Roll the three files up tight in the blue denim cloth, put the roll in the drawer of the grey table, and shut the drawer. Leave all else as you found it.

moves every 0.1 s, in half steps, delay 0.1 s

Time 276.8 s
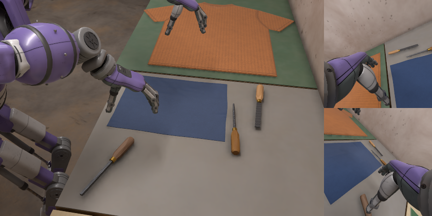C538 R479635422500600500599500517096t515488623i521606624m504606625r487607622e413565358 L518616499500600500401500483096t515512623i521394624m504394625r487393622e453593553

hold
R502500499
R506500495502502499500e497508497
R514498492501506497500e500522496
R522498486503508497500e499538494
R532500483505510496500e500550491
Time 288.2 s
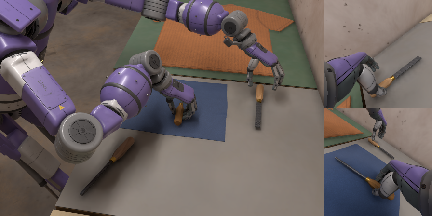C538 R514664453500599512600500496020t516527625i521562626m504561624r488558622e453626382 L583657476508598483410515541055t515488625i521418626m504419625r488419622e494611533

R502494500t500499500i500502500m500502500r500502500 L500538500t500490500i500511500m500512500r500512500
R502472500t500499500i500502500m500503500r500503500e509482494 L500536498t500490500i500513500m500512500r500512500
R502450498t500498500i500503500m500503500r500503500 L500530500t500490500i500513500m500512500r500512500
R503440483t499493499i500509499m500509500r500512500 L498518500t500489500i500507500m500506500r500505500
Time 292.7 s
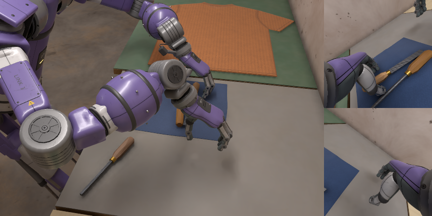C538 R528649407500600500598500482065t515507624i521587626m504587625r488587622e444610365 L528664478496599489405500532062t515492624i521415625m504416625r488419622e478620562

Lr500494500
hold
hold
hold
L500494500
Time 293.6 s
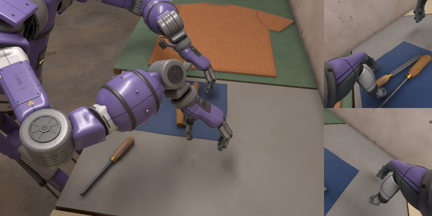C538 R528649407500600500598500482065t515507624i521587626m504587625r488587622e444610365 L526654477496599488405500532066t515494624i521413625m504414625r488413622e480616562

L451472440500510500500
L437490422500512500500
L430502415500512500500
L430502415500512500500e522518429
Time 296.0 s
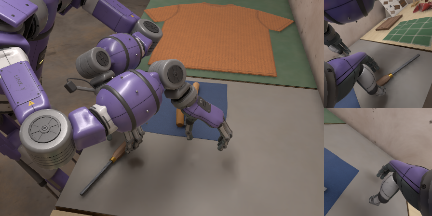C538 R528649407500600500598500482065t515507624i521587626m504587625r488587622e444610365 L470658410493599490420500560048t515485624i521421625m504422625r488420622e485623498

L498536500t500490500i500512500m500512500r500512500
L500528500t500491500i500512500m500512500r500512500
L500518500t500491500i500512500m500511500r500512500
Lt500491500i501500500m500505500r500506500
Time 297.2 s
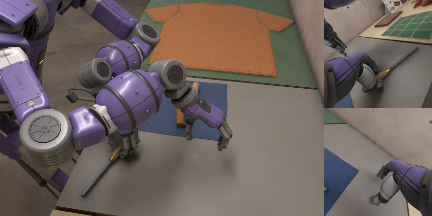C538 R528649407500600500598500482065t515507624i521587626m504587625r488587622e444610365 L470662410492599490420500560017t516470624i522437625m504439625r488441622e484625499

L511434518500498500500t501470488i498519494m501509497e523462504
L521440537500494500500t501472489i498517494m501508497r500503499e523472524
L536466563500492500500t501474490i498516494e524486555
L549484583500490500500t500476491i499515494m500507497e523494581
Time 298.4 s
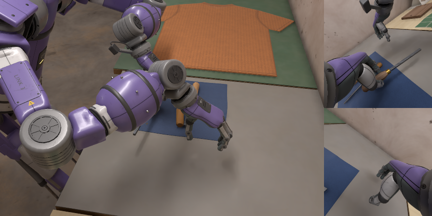C538 R528649407500600500598500482065t515507624i521587626m504587625r488587622e444610365 L497650458495599489409500542018t516471624i521437626m504439625r487441621e488616548

L556500596500488500500
L553502594500486500500
L545510583500488500500e462474574
L538522566502492500500t499479492
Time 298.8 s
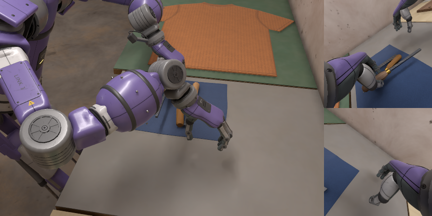C538 R528649407500600500598500482065t515507624i521587626m504587625r488587622e444610365 L508651477496599488406500534018t516471624i521437626m504439625r487441621e479612566

L523540537
L509552515500498500500
L500552502t500477492i499514495m500507497r501503499
L500540500
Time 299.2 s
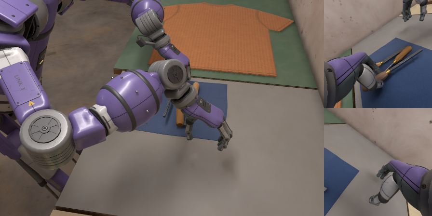C538 R528649407500600500598500482065t515507624i521587626m504587625r488587622e444611365 L511661482496599489405500532018t515471624i521438626m504439625r487440622e475614570

L500522498t501476492
hold
Lt501474491i499514495
L500506500
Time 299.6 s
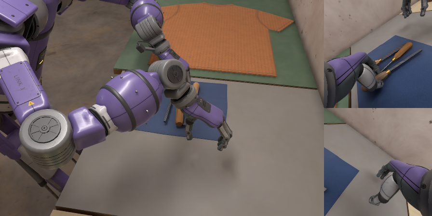C538 R528649407500600500598500482065t515507624i521587626m504587625r488587622e444611365 L511663482497599489405501532018t515471624i521438625m503440624r488441621e475615570

R501500504 Lt501480493i499511496m501505498r500502499
R508502523 Lt500493499i500504499m500502500r500501500
R518504545500500498500 Lt500501500i501500500m500499500r500499500
R526504566e546508541 Lt500501500i501498500m500498500r500498500
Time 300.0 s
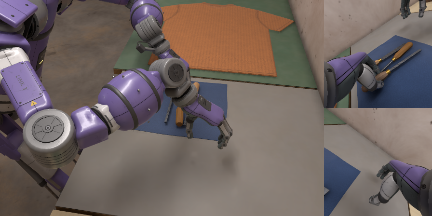C538 R529650412500600500598500482065t515507624i521587626m504587625r488587622e447612368 L511663482497599489405501532020t515474625i521438625m504440624r488441621e475615570

R531506580e556508551 L500500500t500501499i500497500m500497500r500497500
R534510585e557510559 L500476500t500501499i500496500m500496501r500497500
R531516582 L506452501t500504499i500492500m500492501r500493500
R527522570 L531446503502496500500t500509500i500488500m500486501r500489500
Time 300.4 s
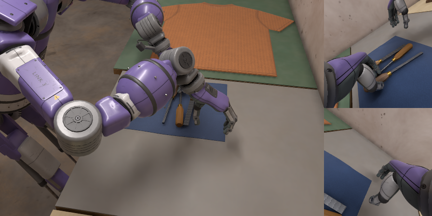C538 R536652429500600500598500482065t515507624i521587626m504587625r488587622e459614379 L511658482497599489405500532027t515476624i521433625m504435624r488436621e476613570

R520530553 L556462504506494499500t500513501i500485500m500484501r500484500
R515530538 L582482506508492499500t500516501i500484500m500483501r500481500e528482475
R511524526 L596494505508490499500t500510500m500489500e531484468
R504512513 L601500506509488496500r500492500
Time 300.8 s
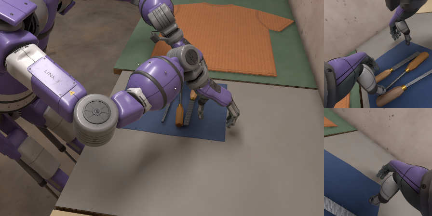C538 R540657438500600500598500482065t515507624i521587626m504587625r488587622e463617387 L527653483498600493403499526062t515492624i521415625m504415626r488415621e481609565

R501506504 L601502506509488496500
L589504506508490497500
R500500498 L572508505506492497500
L543518504
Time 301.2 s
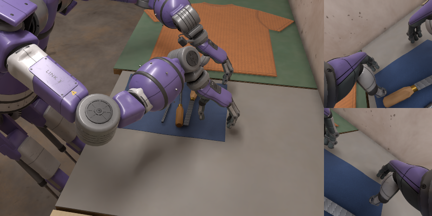C538 R540658438500600500598500482065t515507624i521587626m504587625r488587622e463617388 L546654485499600499402500519065t515493624i521413625m504413625r488413622e487609557

L517528503502498498500
L502522502
L500508500
hold
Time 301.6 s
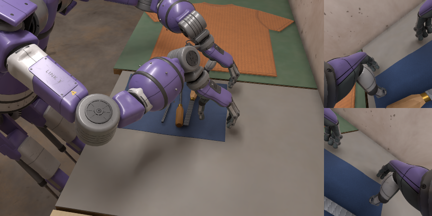C538 R540658438500600500598500482065t515507624i521587626m504587625r488587622e463617388 L548658485500600500402500518065t515493624i521413625m504413625r488413622e487611556

hold
R500502500
L500502500e500490500
R500504500e496488503 L500504500e498484498
Re495482505 Le495482497
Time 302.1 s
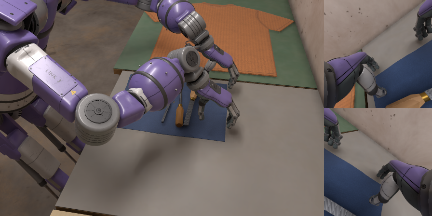C538 R540658438500600500598500482065t515507624i521587626m504587625r488587622e463616388 L548658485501600500402501518065t515493624i521413625m504413625r488413622e486609556

Re491478506 Le493480493
Re489474508 Le491476494
R500500500e490474510 Le490474492
R498502500e492478510 L498502500e490478492
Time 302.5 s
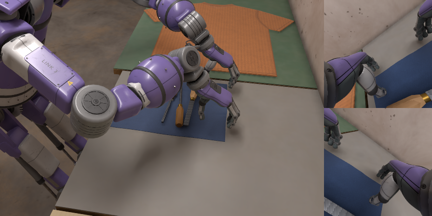C538 R540658438500600500598500482065t515507624i521587626m504587625r488587622e461611389 L548658485500600500402500518065t515493624i521413625m504413625r488413622e485604554

R500498502e493480507 L500498500e493482493
Re497488505 L500498500e497490496
hold
hold
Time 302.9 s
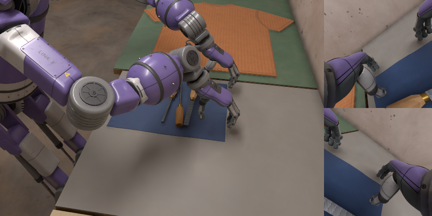C538 R540658438500600500598500482065t515507624i521587626m504587625r488587622e460608390 L548658485500600500402500518065t515493624i521413625m504413625r488413622e484601554

L500498500
hold
hold
L502500500
R504500497 L506500499 B498500500
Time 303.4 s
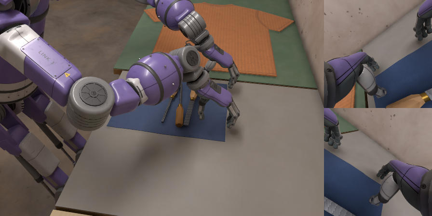C538 R540658438500600500598500482065t515507624i521587626m504587625r488587622e460608390 L548658485500600500402500518065t515493624i521413625m504413625r488413622e484602554

R509500496 L509498496 B495501500
R513498496 L511498494 B493502500
R515496495 L515498493 B491502500
R521498492 L521500494 B489502500
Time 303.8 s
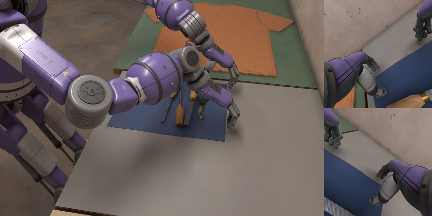C538 R540658438500600500598500482065t515507624i521587626m504587625r488587622e458608392 L548658485500600500402500518065t515493624i521413625m504413625r488413622e482602552

R525500489 L525498491 B487502500
R526498489 L526498489 B486503500
R529498491 L528498489 B485503499
R529500491 L529500491 B485503499
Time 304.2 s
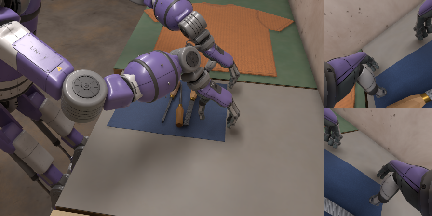C538 R540658438500600500598500482065t515507624i521587626m504587625r488587622e455607397 L548658485500600500402500518065t515493624i521413625m504413625r488413622e479601550

R528500489 L529500491 B485503500
R530500486 L528500489 B485503500
R529498491 L526498489 B485503500
R527500491 L526500489 B486503499
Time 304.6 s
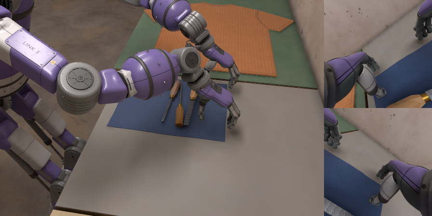C538 R540658438500600500598500482065t515507624i521587626m504587625r488587622e451605403 L548658485500600500402500518065t515493624i521413625m504413625r488413622e475601546

R523500492 L525500491 B487503500
R521502492 L523500492 B489502500
R517498495 L515500495 B491501500
R513500494 L511500494 B494501499
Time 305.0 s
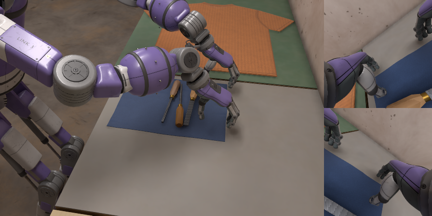C538 R540658438500600500598500482065t515507624i521587626m504587625r488587622e449604407 L548658485500600500402500518065t515493624i521413625m504413625r488413622e471600543

R508500497 L508500497 B496501500
R504500499 L506500499
R502500500
hold
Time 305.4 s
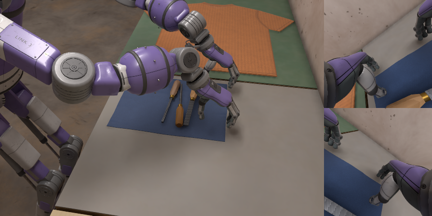C538 R540658438500600500598500482065t515507624i521587626m504587625r488587622e448604408 L548658485500600500402500518065t515493624i521413625m504413625r488413622e471600543

hold
hold
hold
R500518500t500506500i500496500m500495500r500495500 L498518500t500493500i500506500m500505500r500505500
R500534500 L498534500
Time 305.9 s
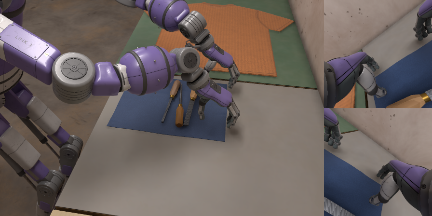C538 R540658438501600500598499482065t515507624i521587626m504587625r488587622e448604409 L548658485501600500402501518065t515493624i521413625m504413625r488413622e471601542

R498540500t500506500i500496500m500495500r500495500 L498540500i500505500m500505500r500505500
R500530500t500505500i500496500m500495500r500495500 L500530500t500496500i500505500m500505500r500505500
R498522500t500504500i500495500m500495500r500495500 L500520500t500496500i500505500m500505500r500505500
R498512500t500504500i500495499m500495500r500495500 L498512500t500496500i500505500m500505500r500505500
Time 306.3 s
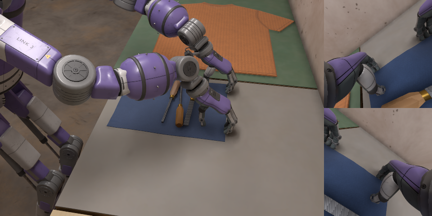C538 R540665438501600500598499482052t515513624i521581626m504580625r488580622e447607411 L548665485501600500402501518051t515486624i521421625m504420625r488420622e470603541

R496512501i500495499m500496500r500495500 L496512501i500505500m500505500r500505500
R496512499t501504500i500495500m500496500r500495500 L496512503t501496500i500505500m500505500r500505500
R496512499t501504501m500496501r500494500 L494512503t501496500i500505500m500504500r500505500
R496512499t501504501i500496501m500496501r500494500 L494512503t501495500i500505500m500504500r500505500
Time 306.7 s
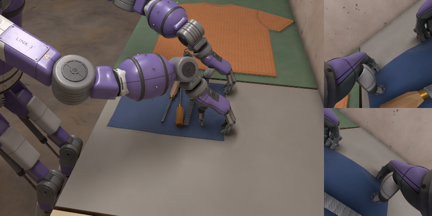C538 R539665439501600500598499482044t514516624i521575625m504575625r488573622e447607410 L548665485501600499402501518043t514484624i521425625m504426625r488426622e470604541

R494512499t501504500i500495500m500496500r500494500 L494512503i500505500m500504500r500505500
R494514499t501505500i500495500m500495500r500494500 L494512503t501496500i500505500m500504500r500505500
R496514499t501505500i500494500m500495500r500494500 L494512503t501496500i500505500m500504500r500505500
R496512499i500495500m500496500r500494500 L494512503t501496500i500505500m500504500r500505500
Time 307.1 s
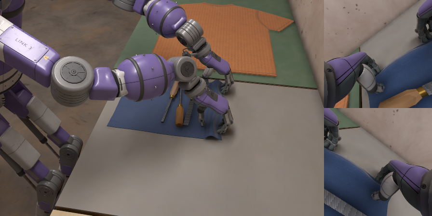C538 R538665439501600500598499482035t514520624i521569626m504570625r488565622e447607409 L547665485501600499402501518035t514480624i521430625m504431625r488433622e469604542

R494514499t501505500i500494500m500496500r500494500 L494512503t501496500i500505500m500504500r500505500
Rt501505500i500494500m500496500r500494500 L494512501t501496500i500505500m500504500r500505500
R496514499t501505500i500494500m500496500r500494500 L494514501t501496501i500505500m500504501r500505500
R494514499t501506500i500494500m500496501r500494499 L494514503t501496501i500505500m500504501r500505500
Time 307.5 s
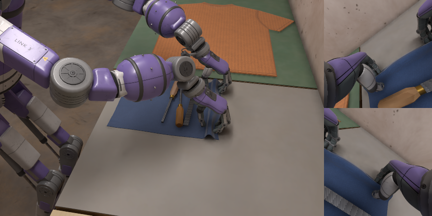C538 R537665439501600500598500482025t514523624i521562626m504564625r488558622e446608409 L546665485501600499402501518026t514476624i521434626m504436625r488439622e469604543

R494514499t501506500i500494500m500496501r500494499 L494514503t501495500i500506500m500505500r500505500
R496514499t501506500i500493500m500495500r500494500 L494514503t501494500i500506500m500506500r500505500
R496514499t501507500i500493500m500495500 Lt501494500i500506500m500505500r500505500
Rt501507500i500493499m500495500r500495500 L496514503t501494500i500506500m500505500r500505500
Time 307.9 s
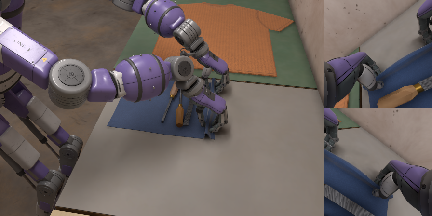C538 R536665439501600500598499482014t514528625i521555626m504559625r488551622e446608408 L545665485501600499402501518015t514472625i521441626m504442625r488445622e469604544

Rt501502500i500492498m500495500 Lt501493500i500506500m500505500r500505500
R500510498m500495500 L498510502t501492500i500506500m500505500r500505500
R494494499m500495500 L494494503t501491499i500507499m500505500
R486474501500500498500m500495500 L487476504500500498500t501490499i500506498m500505500
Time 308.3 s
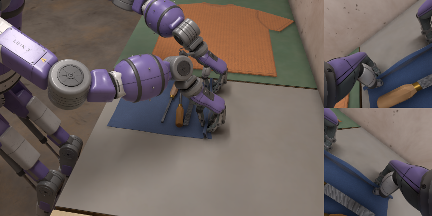C538 R536665439500600500598500482005t515530625i521547625m504552625r488547622e445608407 L544665486500600500402500518004t515467625i521448626m504448626r487452622e469604545

R474464503499500494500m500495500 L477464506499500494500t500492499m500504500
R463468507499500492500t501516496i499493497m500498498 L463468509499500494500t500496499i500502499m500501499e491490542
R451484509499500494500t503530489i498486493m500495496e475504462 L451484509499500494500t501483494i498511496m501505497e486498545
R445494510499500494500t505538482i497480489m500492494e471508463 L445494510499500492500t503470487i497519492m501509495e480506546
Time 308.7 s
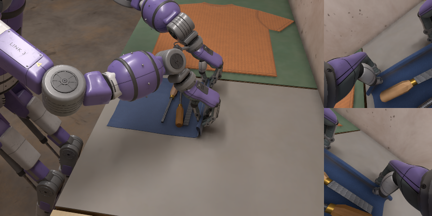C538 R530658440505600499598495482000t515533624i522547624m504547624r488546622e441608399 L538658487504600499402504518000t515463625i522449626m504451626r488453622e467603554

R441502511499500492500t505536482e467516465 L441502511499500492500t505461480i497524488m501512494e478512545
R441502511499500492500m502494497e468516469 L443502512499500492500e477510541
R450502507499500494500 L451504509499500494500
R465500506499500496500m502493497 L463502507499500496500t504461479i496524488
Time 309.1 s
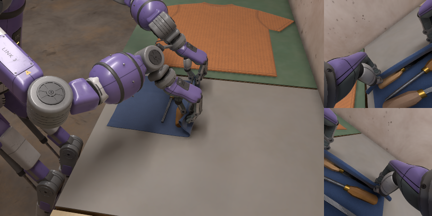C538 R517658442511599498598489482000t515536624i521548625m505546623r488546622e434612393 L526658489511599498402511518000t516462625i522449626m506453625r488453622e462605563

R480504504 L480502504
hold
hold
hold
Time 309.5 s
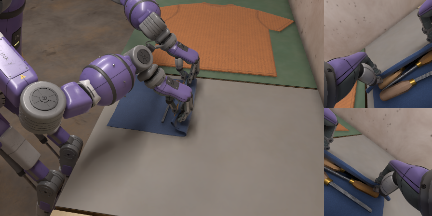C538 R514658443512599498598488482000t516536624i521548625m507547624r488546622e433612392 L523658490512599498402512518000t516462625i522450626m506453625r488453622e461606564

hold
R494502501t503530486i498483492m498495497r499504501 L494502501500500502500t503466483i497519490m499507495r499497501
R488504502501500504500t501508496i500504500m497510501r498519503 L488504502501500504500t500491496i499498500m498489501r499485502
R484504503501500506500t500481501i500529502m499531503r499535502 L484504503501500504500t499522501i500472502m498467502r498467501
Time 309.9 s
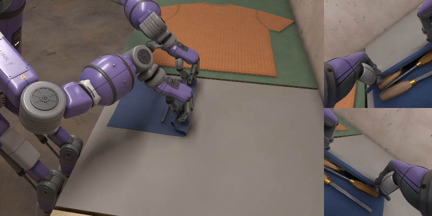C538 R513658443511599498598489482000t515536624i521548625m506547624r487549622e433612392 L522658490511599498402511518000t515461625i522449626m505453625r487451622e461606564

R484502503501500506500t500470501i500535500m499537502r500530500 L484504503501500504500t500532500i499468500m500463501r499470500
R478502504501500504500t499469501i499526499m499527499r502516498 L478502504501500506500t500535500r502482498
R469502506501500506500t500484499i500515498m499513498r502509498 L469502506501500506500t500518498i499486497m501488498r502490498
R459502508501500506500t500495500r501506498 L459500508501500506500t500506499i500494499m500496499r501493499
